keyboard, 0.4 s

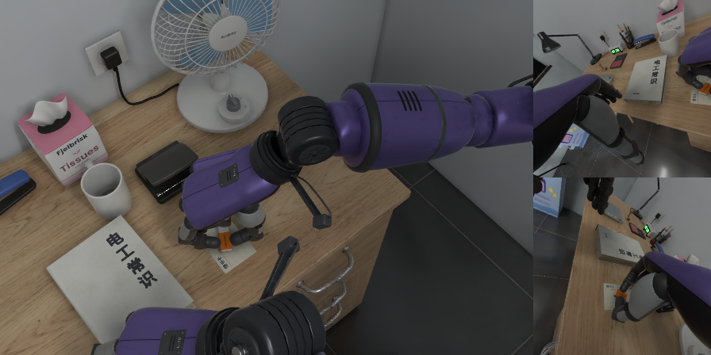R -108 1010 481, -3 100 0, -99 -3 -15, 5, tips 30 59 195, 31 101 198, 11 79 110, -17 75 98, -38 73 89. L -153 905 222, 0 100 0, 99 0 -13, 168, tips 26 18 216, 37 -182 218, 7 -183 219, -22 -184 213, -49 -181 180. Camera 1744, -2 85 53, 100 3 0

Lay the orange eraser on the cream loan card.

R> r4 z2 thumb -1 -9 2 index -1 9 3
